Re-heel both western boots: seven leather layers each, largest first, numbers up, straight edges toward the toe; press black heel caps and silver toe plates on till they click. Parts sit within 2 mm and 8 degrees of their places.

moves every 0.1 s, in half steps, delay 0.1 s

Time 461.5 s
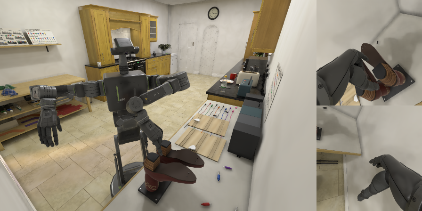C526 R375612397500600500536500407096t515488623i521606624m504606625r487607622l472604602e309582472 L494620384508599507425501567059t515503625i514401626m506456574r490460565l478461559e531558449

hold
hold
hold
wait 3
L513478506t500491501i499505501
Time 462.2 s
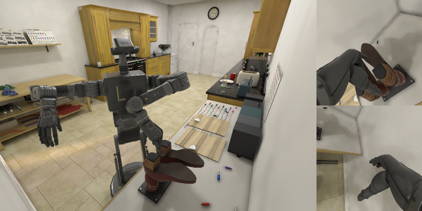C526 R375612397500600500536500407096t515488623i521606624m504606625r487607622l472604602e309582472 L494620384508599507425501567071t515512623i515396624m506456574r490460566l478461560e531558449

L531462510t500485501i499511501e521474520
L569474522t500485499i500512501e551480536
L604500534t500488493i500508499e578494553
L626516540499500502500t500491491i500508491e593508567
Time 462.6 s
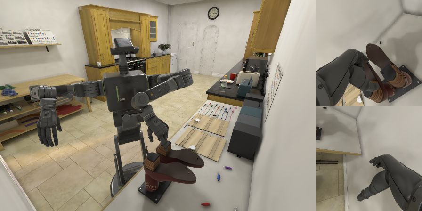C526 R374612397500600500536500407096t515488623i521606624m504606625r487607622l472604602e309582472 L503616387508599507425501567049t515496623i515408626m506456574r490460566l478461560e536554453

L632520542t500497494i500509487e592512576
L629522543499500502500t500497493i500504492e583518578
L625522545t500498497i500501497e576520583
L625526549t500492496i500505501m500500499r500500499l501500499e570522588
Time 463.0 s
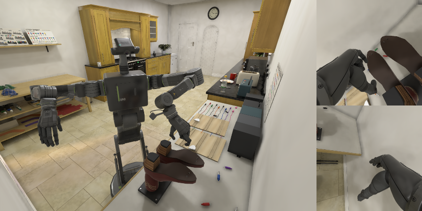C526 R375612397500600500536500407096t515488623i521606624m504606625r487607622l472604602e309582472 L534621397507600506425501567038t515489613i515416615m506456574r490460566l478461560e560558473

L623526553499498502500t499499498i500502497m500500501r499500500l501500500e562524593
L622528554t500501499e554526595
L619532558e548530598
L618534564497500501500e539532597
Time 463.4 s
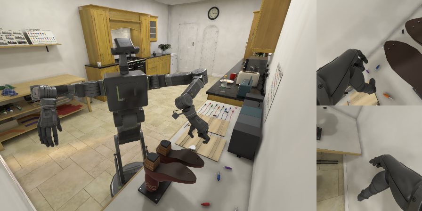C526 R375612398500600500536500407096t515488623i521606624m504606625r487607622l472604602e309582472 L556627407506600506425500566035t515487612i515419613m506456574r490460566l479461559e569562488

L612536570r501500500e532534600
L608538576e524532602
L602538582499498502500
L593538589
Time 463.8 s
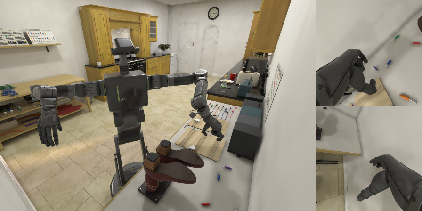C526 R375612398500600500536500407096t515488623i521606624m504606625r487607622l472604602e309582472 L579635422505600505425501566036t515488612i515419612m506456575r490460566l479461559e576569509

L588538597
L577540604497498501500
L566540609
L554540618
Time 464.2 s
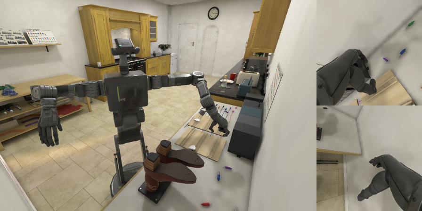C526 R375612398500600500536500407096t515488623i521606624m504606625r487607622l472604602e309582472 L597643443504600503424501565036t515488612i515419612m506456575r491460566l479461559e576577532

L544538619499500502500
L533538624
L521538626499498502500e441534610
L511536627e432536601
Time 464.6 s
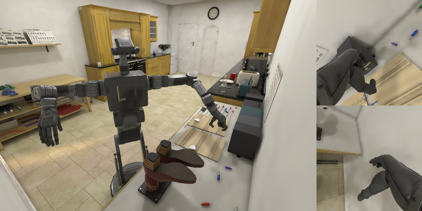C526 R375612398500600500536500407096t515488623i521606624m504606625r487607622l472604602e309582472 L605651469503600503424501565036t515488612i515419612m506456575r491460566l479461559e569585556

L505536628
L499536627499500502500
L494536631e419502581
L487532626e417496573
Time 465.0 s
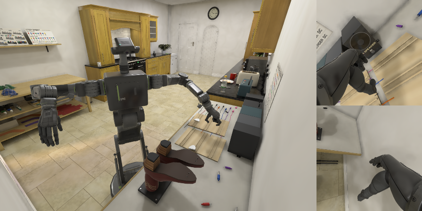C526 R375612398500600500536500407096t515488623i521606624m504606625r487607622l472604602e309581472 L606659497502600502423501564036t515488612i515419612m506456575r491460566l479461559e553590576

L484532629499498502500e418486564
L481532629e425472552
L476532629e433454543
L474530621499500502500e459428524
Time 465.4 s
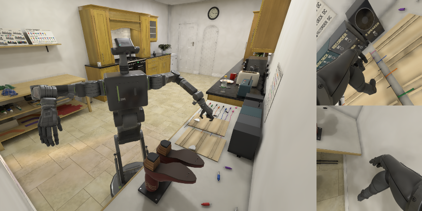C526 R375612398500600500536500407096t515488623i521606624m504606625r487607622l472604602e309582472 L602666524502600501423501564036t515488612i515419612m506456575r491460566l479461559e537587590

L477528617e466440517
L480526612e449492522
L478526607e430530529
L480532577499500502500e442540521
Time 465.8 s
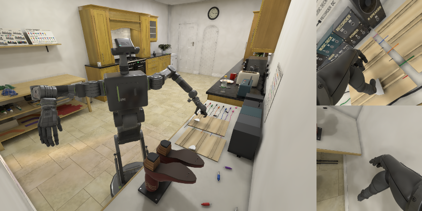C526 R375612398500600500536500407096t515488623i521606624m504606625r487607622l472604602e309582471 L597672549501600500423501563036t515488612i515419612m506456575r491460566l479461559e527578595

L486536545e471538508
L496524518e489520503
L500510504
hold
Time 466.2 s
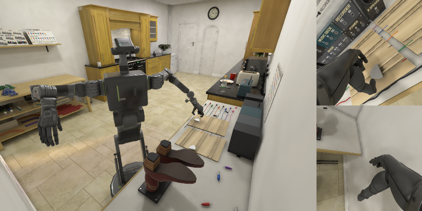C526 R375612398500600500536500407096t515488623i521606624m504606625r487607622l472604602e309582471 L595678559500600500423500563036t515488612i515419612m506456575r491460566l479461559e519585598

hold
hold
hold
hold
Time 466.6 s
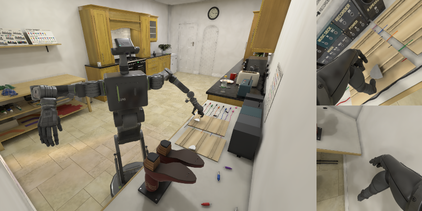C526 R375612398500600500536500407096t515488623i521606624m504606625r487607622l472604602e309582471 L595678559500600500423500563036t515488612i515419612m506456575r491460566l479461559e520585598

L499498494
hold
hold
L499500497
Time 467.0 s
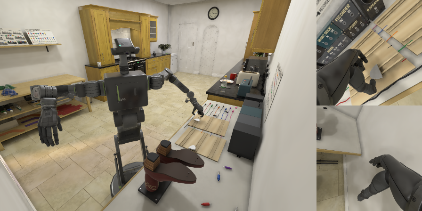C526 R375612398500600500536500407096t515488623i521606624m504606625r487607622l472604602e309582471 L595678558500600500423500563036t515488612i515419612m506456575r491460566l479461559e520584598

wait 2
L503520495
L503540495
L501548494
L500544496502500501500
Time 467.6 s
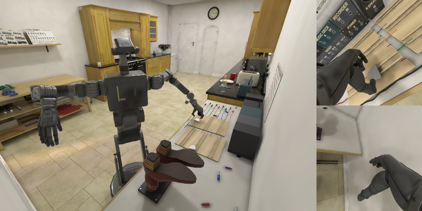C526 R375612398500600500536500407096t515488623i521606624m504606625r487607622l472604602e309582471 L595682558500600500423500563036t515488612i515419612m506456575r491460566l479461559e521588597

L502536497
L501524498
L499512497
hold
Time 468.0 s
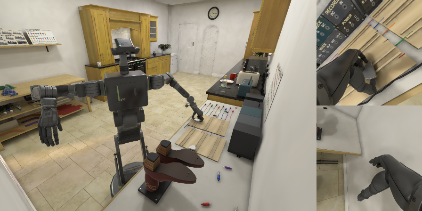C526 R375612398500600500536500407096t515488623i521606624m504606625r487607622l472604602e309582471 L595690557500600500423500563036t515488612i515419612m506456575r491460566l479461559e522594596

hold
hold
Rt500505501i500495501m500495500r500495500l500497502 Lt501494495i501505495
Lt502489494i502510495
Rt500504501i500495501m500495500r500495500l500497502 Lt500497500i500502500m500500499
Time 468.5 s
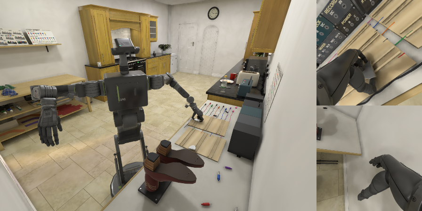C526 R375612398500600500536500407096t515491624i521603625m504604625r488604622l472603603e309582471 L595691557500600500423500563031t516485610i516422610m506456575r491460566l479461559e522594596

Rt500506500i500494500m500495500r500495500l500496502 Lt499496501i500504501m500500497r499500497l500500498
Rt500506500m500495500r500495500 Lt499493500i501508499
Ri500496500m500495500r500495500l500497501 Lt500491498i501509497m500500497r500500497l501500497
Rt500505500i500495500m500495500r500495500l500499501 Lm500500497r500500497
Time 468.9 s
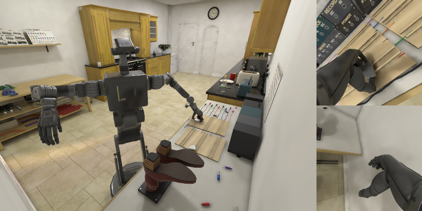C526 R375612398500600500536500407084t515498624i521595625m504598625r488598622l472598605e309582471 L595691557500600500423500563028t515483610i516423610m506456572r490460564l479461558e522594596

Rt500506500i500495500m500495500r500495500 Lm500500497l501499497
Rt500506500m500495500r500495500l500497502 Lm500500497r500500497
Rt500506500i500495500m500495500r500495500l500499500 Lt501492498m500500497r500500497l500500498
Rt500505500i500495500m500495500r500495500l501497501 Lm500500497l500500498
